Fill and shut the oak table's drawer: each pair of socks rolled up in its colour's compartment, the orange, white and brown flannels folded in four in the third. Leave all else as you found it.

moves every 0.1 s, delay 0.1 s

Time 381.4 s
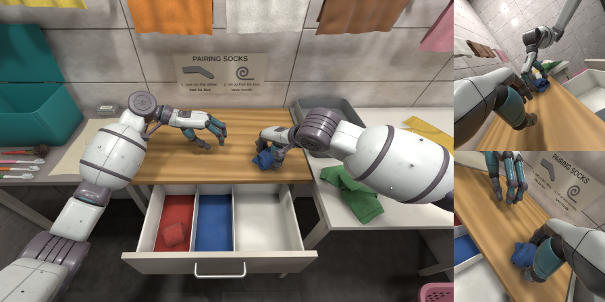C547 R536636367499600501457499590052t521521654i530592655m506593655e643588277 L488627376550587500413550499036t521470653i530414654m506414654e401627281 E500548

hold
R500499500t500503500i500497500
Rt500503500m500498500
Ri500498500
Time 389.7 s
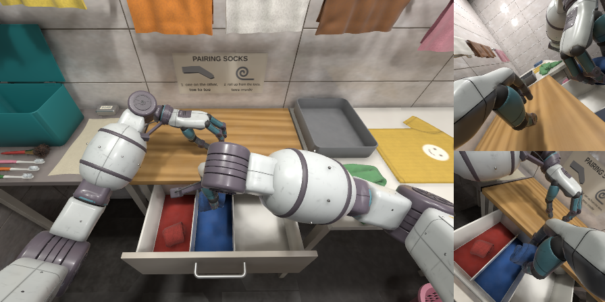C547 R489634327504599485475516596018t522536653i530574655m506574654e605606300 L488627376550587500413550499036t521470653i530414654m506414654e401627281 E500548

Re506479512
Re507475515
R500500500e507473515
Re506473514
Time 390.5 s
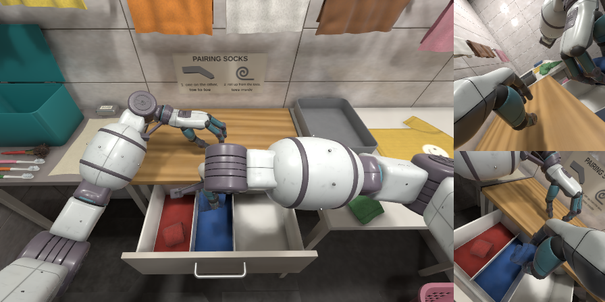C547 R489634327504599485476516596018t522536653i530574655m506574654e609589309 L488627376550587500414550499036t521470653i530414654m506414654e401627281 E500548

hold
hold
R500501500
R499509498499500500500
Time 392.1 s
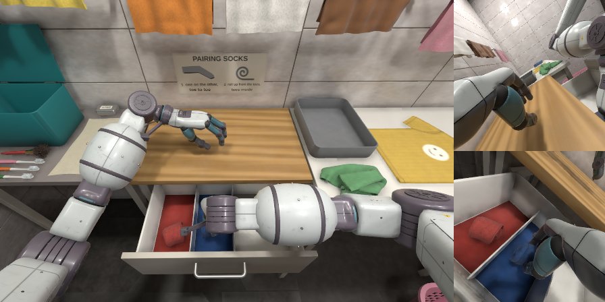C547 R487679323504598482476518595017t522536653i530574655m506574654e607607298 L488627376550587500413550499036t521470653i530414654m506414654e401627281 E500548

hold
hold
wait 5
R501501500
R500502500
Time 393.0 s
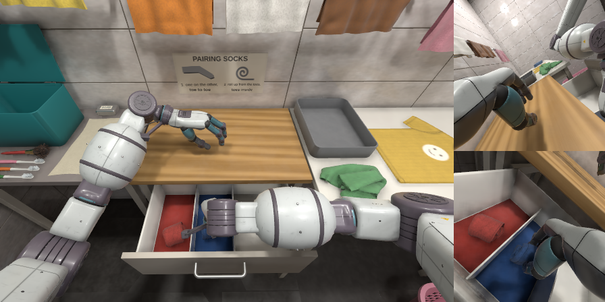C547 R487681323504598483476518595017t522536653i530574655m506574654e607608297 L488627376550587500413550499036t521470653i530414654m506414654e401627281 E500548

R500503500
R500505500
R500506499
R500506499
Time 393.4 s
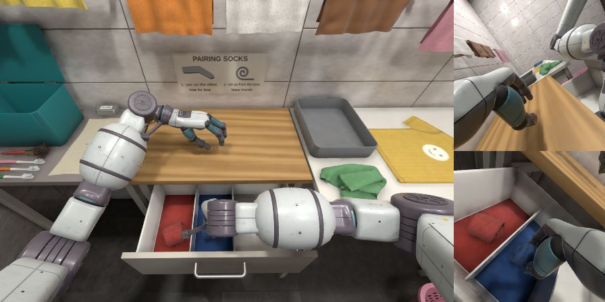C547 R488682323504598483476518596017t522536653i530574655m506574654e607609297 L488627376550587500413550499036t521470653i530414654m506414654e401627281 E500548

R500505499
R500506499
R500506499
R500505499
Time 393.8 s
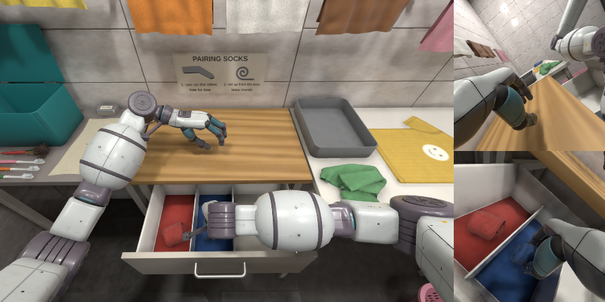C547 R487685323504598482476518595017t522536653i530574655m506574654e607610296 L488627376550587500413550499036t521470653i530414654m506414654e401627281 E500548

R500504500
R500503500
hold
hold
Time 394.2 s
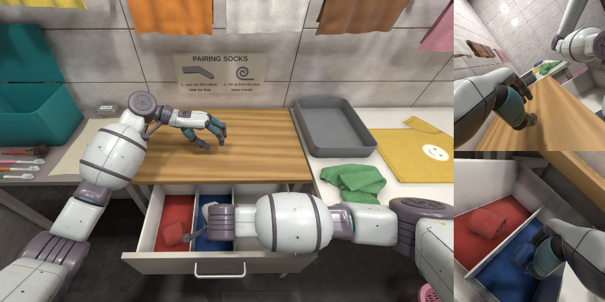C547 R487686322504598483476518595017t522536653i530574655m506574654e607611295 L488627376550587500413550499036t521470653i530414654m506414654e401627281 E500548

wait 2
Rt500499500i500502500m500503500
Rt499488501i500515501m500516501
Rt500477501i500528501m500527501
Rt500475500i500528500m500529500
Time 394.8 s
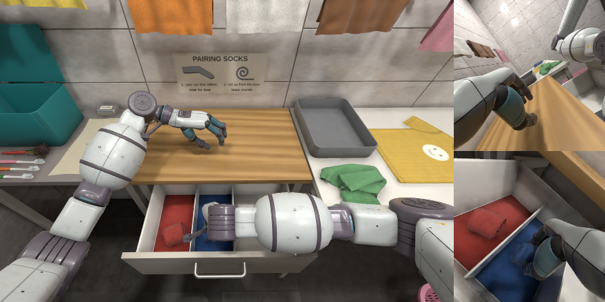C547 R487686322504598483476518595043t521525654i530588656m506588655e607611295 L488627376550587500413550499036t521470653i530414654m506414654e401627281 E500548

Ri500520498m500520499
Ri500509499
hold
hold
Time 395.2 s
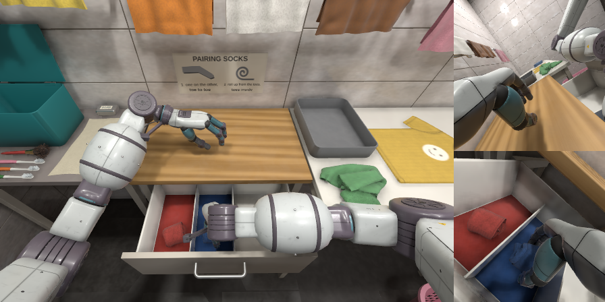C547 R487686322504598483476518595080t521508653i530608655m506608655e607611295 L488627376550587500413550499036t521470653i530414654m506414654e401627281 E500548

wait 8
R499496502501500500500
R499491503503500501500e501495503
R500483503504500501500e504493504
R501478501505500501500e505494503
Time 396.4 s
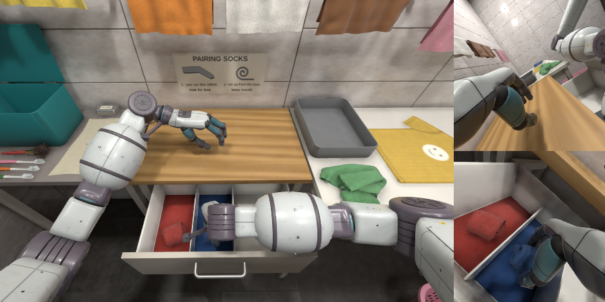C547 R487684323503599485476515596080t521508653i530608655m506608655e607609296 L488627376550586500414550499036t521470653i530414654m506414654e401627281 E500548

R500476500504500501500e505494502
R500475500504500501500e504493503
R500475501
R500476499501500500500
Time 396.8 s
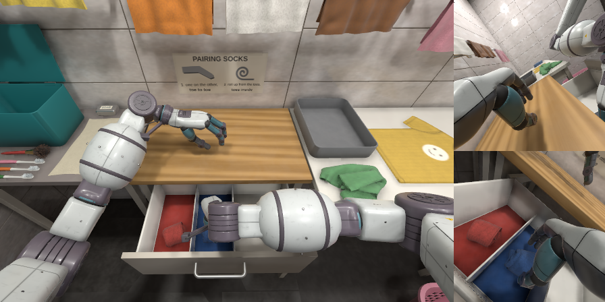C547 R487673324502600491476509597080t521508653i530608655m506608655e609606297 L488627376550586500414550500036t521470653i530414654m506414654e401627281 E500548

R501475500
R501476500501500500500e502490507
R501481500
R500486500
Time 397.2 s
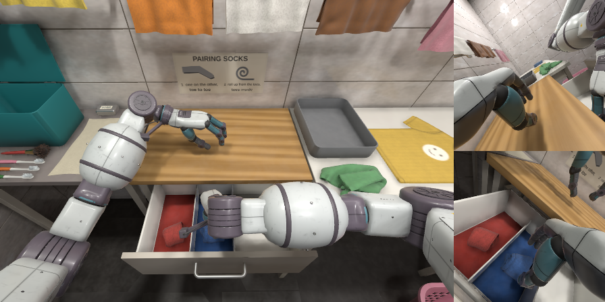C547 R488663324501600493476507597080t521508653i530608655m506608655e610603300 L488627376550586500414550499036t521470653i530414654m506414654e401627281 E500548

R500493500
hold
hold
R500500500
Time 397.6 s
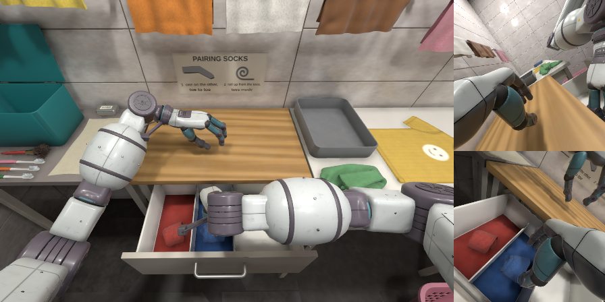C547 R488660324502600493476507597080t521508653i530608655m506608655e610602300 L488627376550587500413550499036t521470653i530414654m506414654e401627281 E500548

E500498
E500481
E500453
E500423
E500408
E500415
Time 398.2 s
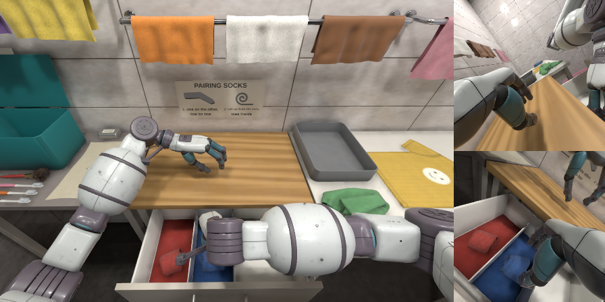C533 R488665321502600493477507597080t521508653i530608655m506608655e610607297 L489632374550587500413550500036t521470653i530414654m506414654e401632279 E500533

E500443
hold
hold
hold
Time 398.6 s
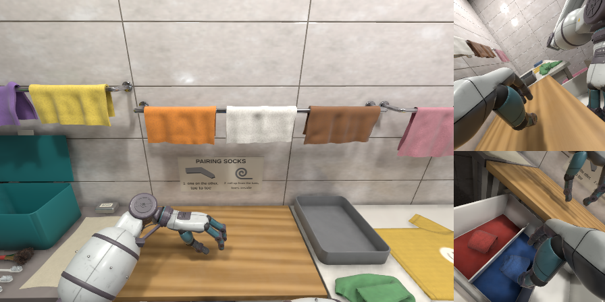C522 R488670320502600493477507597080t521508653i530608655m506608655e610611295 L489636372550587500413550500036t521470653i530414654m506414654e401636278 E500522

hold
hold
hold
R501489500 L496494500500498500500
R503477500501500500500 L492487499500496499500
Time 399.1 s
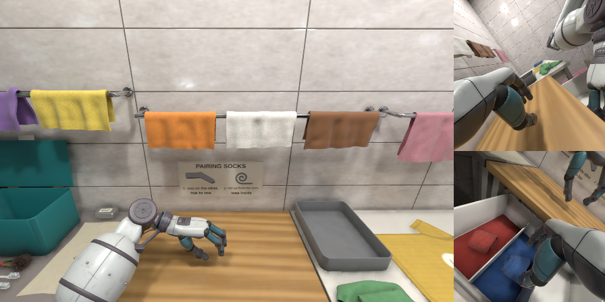C522 R488667320501600493477507597080t521508653i530608655m506608655e610611295 L488635372550586501414550498036t521470653i530414654m506414654e401636277 E500522

R505462501e505483509 L487479499500494499500
R506453502502500500500e506478512 L485474498500492498500
R507448504502500501500e507476511 L483470499501491498500
R509450504501500502500e510477508 L484470499501490498500
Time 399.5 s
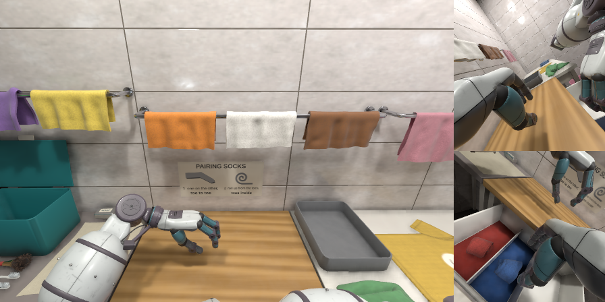C522 R491650321500600496477504597080t521508653i530608655m506608655e613603299 L482625372552585506415552490036t521470653i530414654m506414654e395636275 E500522

R512451508500500503500e515475505 L485467500501488497500
R516453511499501505500e520475500 L487465501501486496500
R519454515499502507500e527475494 L488462502502485496500
R521456518499502508500e530475489 L490461502502483495500
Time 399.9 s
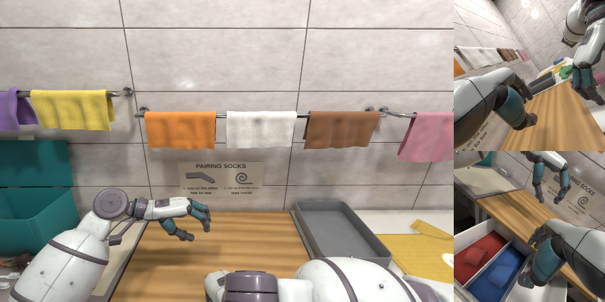C522 R496630325493600495478503597080t521508653i530608655m506608655e622593299 L477610373553583518421556475036t521470653i530414654m506414654e390635270 E500522

R522456520499502509500e531475485 L490460502503482495500
R523457520499502509500e531476483 L490460502503482495500
R523457520499502509500e530477482 L490460503503482495500
R522458520499503509500e528478483 L492461503503482495500
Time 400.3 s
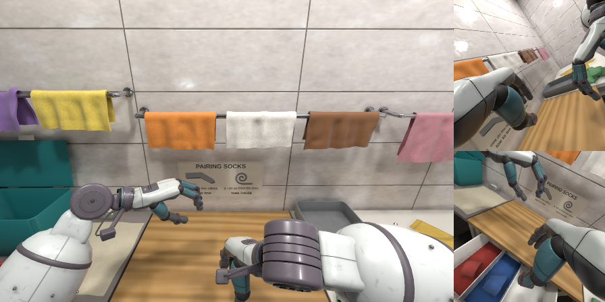C521 R505612333480598494480502598080t521508653i530608655m506608655e634583293 L472593375552578534434562458036t521470653i530414654m506414654e387635268 E500522

R521457522499503510500e524479483 L493461504503483496500
R519458523499502511500e520481484 L495463506503484496500
R515457525499502511500 L498465508503485497500
R512458526499503512500 L501468509503485498500
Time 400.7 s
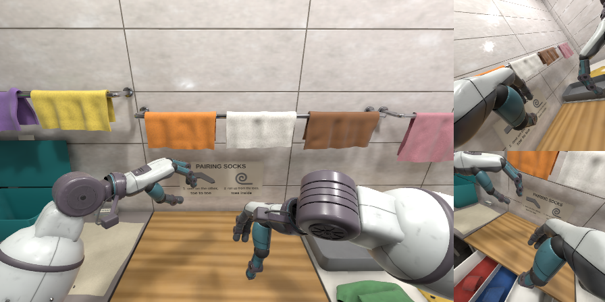C521 R512593343465594494484500599080t521508653i530608655m506608655e643575287 L469577378546574549449567446036t521470653i530414654m506414654e389635271 E500522

R510458528499503512500 L503468510503486499500e520498521
R510459529498503512500 L504470511503487499500e523498523
R509458530498502513500 L505470512503487499500e523495524
R508458529499502513500 L505470512503487499500e524493525
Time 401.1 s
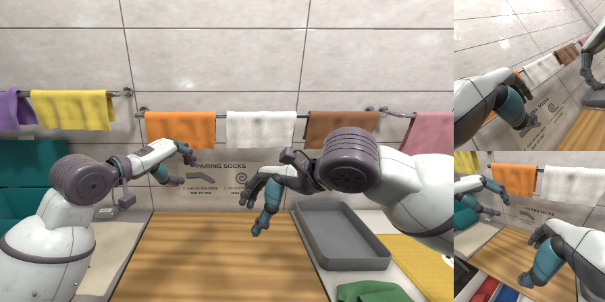C522 R516574355449586493487500599080t521508653i530608655m506608655e645571285 L470564383537571560462570440036t521470653i530414654m506414654e398633280 E500522

R508458529499503513500 L505469512503487499500
R508459529499503513500 L505470512502487500500
R508459529499503512500 L505470512502487500500
R508459529499503512500e497494506 L505470512503487499500
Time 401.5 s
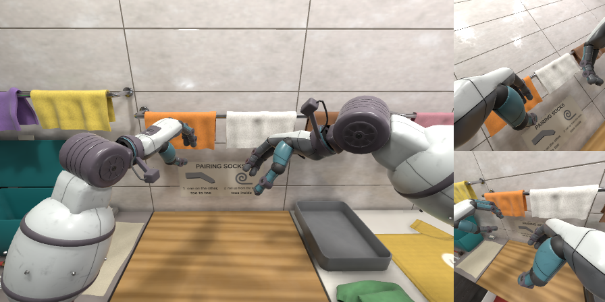C522 R518556367434575494491500600080t521508653i530608655m506608655e644569287 L472551388527569568475573436036t521470653i530414654m506414654e407629291 E500522

R508459530499503513500 L505471513503487499500
R507460530499503513500t500504500m500498500 L505472514502487500500t500502500i500498500m500498500
R504461532500503512500t500507500i500496500m500495500 L506475516502489500500t500506500i500494500m500494500
R502462534500503511500t500510500i500493500m500492500 L506478520502490500500t500508500i500492500m500492500
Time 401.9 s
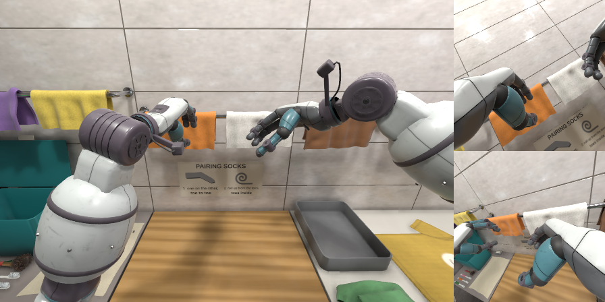C521 R521538380422562495494500600075t521511653i530607655m506606655e640567292 L473539395515566574487575435040t521472653i530412654m506412655e417622302 E500522

R498465536500503511500t500511500i500490500m500490500 L506481523501491500500
R497466537500503511500t500503500i500490500m500495500 L506482525501491501500
R496466538500503511500t500502500i500496500m500495500e480494520 L507484526501492501500e502475518
R496467536500503511500t500502500i500496500m500496500e480492519 L507485525501492500500e495473517
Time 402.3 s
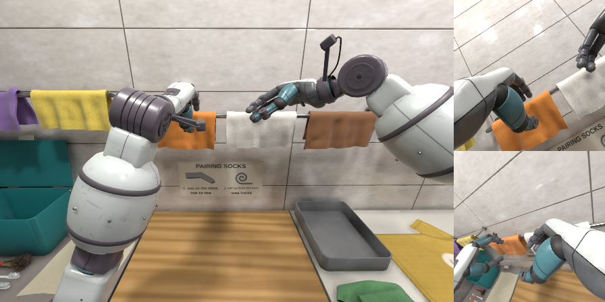C522 R519521397412548497498501600057t521519653i530596655m506597655e631565301 L476530406504565576496576435052t521478653i530406655m506406655e424613310 E500522

R496473530500503509500 L503487521501494500500
R497481521500502506500i500496500m500499500 L503491515501496500500
R499490511501502504500t499500500i500499500m500499500 L503495508
Rt500501500
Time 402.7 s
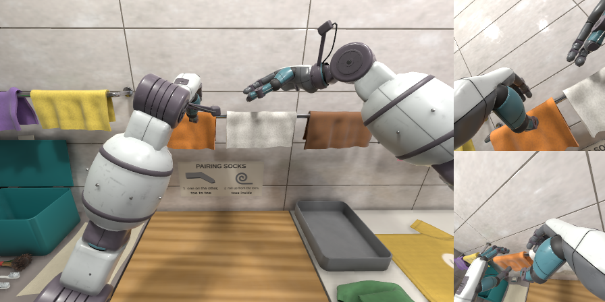C522 R518514405409541499499501600052t521521653i530593655m506595655e626563306 L477527411501565576500576435052t521478653i530406655m506406655e425607314 E500522

R500500500
hold
hold
hold
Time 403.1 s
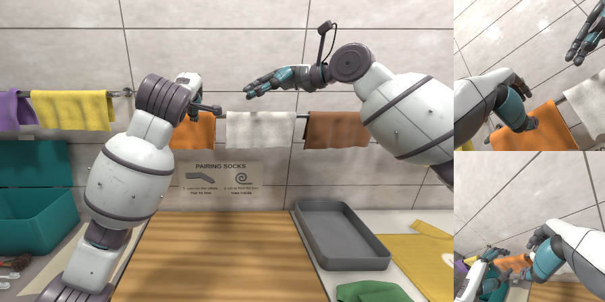C521 R518514405408540500500500600052t521522653i530594655m506594655e626563306 L477527412501564577500577436052t521478653i530406655m506406655e425607314 E500522

L500501501
hold
hold
hold
hold
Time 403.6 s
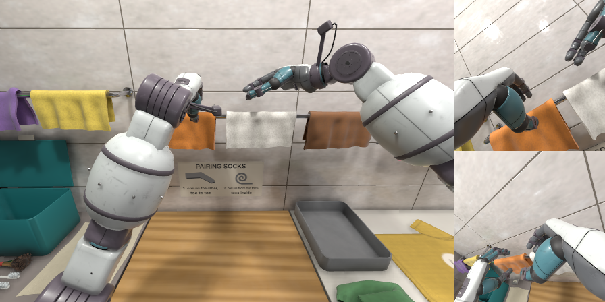C522 R518514405408540500500500600052t521522653i530594655m506594655e626564306 L477527412501564577500577436052t521478653i530406655m506406655e425607314 E500522

L500502502
L500503504
L500504505
L500504505
L501504505
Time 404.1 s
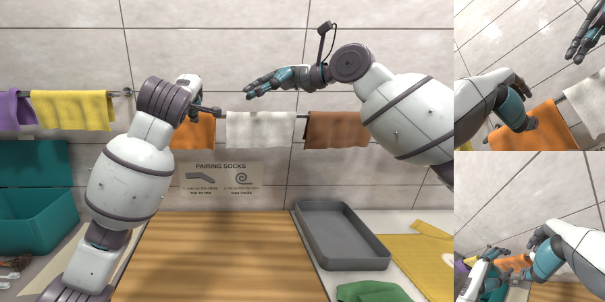C522 R518514405408540500500500600052t521522653i530594655m506594655e626563306 L477528413501564577500577436052t521478653i530406655m506406655e425608313 E500522

L501504504
L500503504
L500504504
L500503505
